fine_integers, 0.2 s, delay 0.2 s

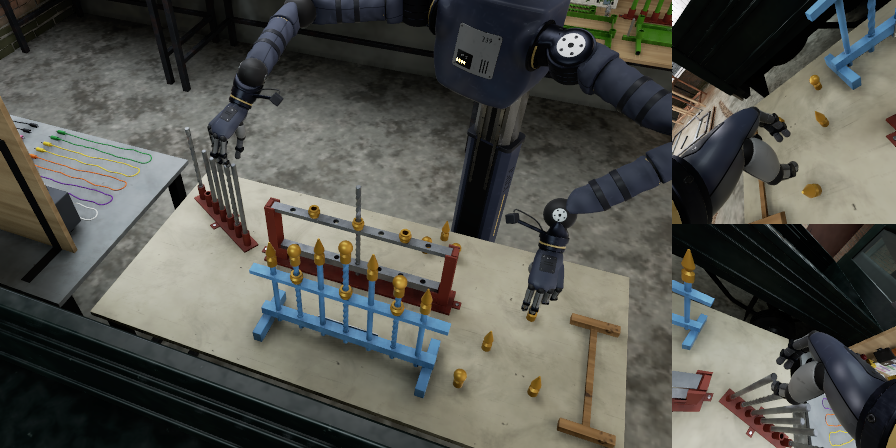R 689 -337 334, 8 0 -100, 100 5 8, 26, tips 15 26 125, 24 67 125, 7 67 125, -10 40 66, -21 39 60. L 420 419 143, 0 0 -100, -91 -42 0, 40, tips 15 -19 124, 24 -74 125, 6 -74 125, -10 -40 66, -21 -39 59. Base. Camera 1343 652 1252, -51 -48 -71, -68 73 -1
68898,-33704,33417,21270,22290,927,2569,1476,2649,12478,2377,6703,12544,655,6732,12505,-999,3987,6630,-2122,3878,5963,41965,41929,14302,26393,-16946,8,4025,1475,-1909,12437,2377,-7442,12542,625,-7426,12550,-964,-3982,6631,-2114,-3945,5936,0,0,0

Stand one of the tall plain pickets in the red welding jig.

68874,-33693,31487,21270,22291,925,2574,1490,2642,12476,2375,6679,12543,653,6786,12586,-1003,3986,6618,-2094,3871,5970,41967,41944,14295,26394,-16946,7,4028,1480,-1888,12438,2369,-7385,12537,619,-7365,12543,-970,-3983,6644,-2089,-3947,5940,1,2,4
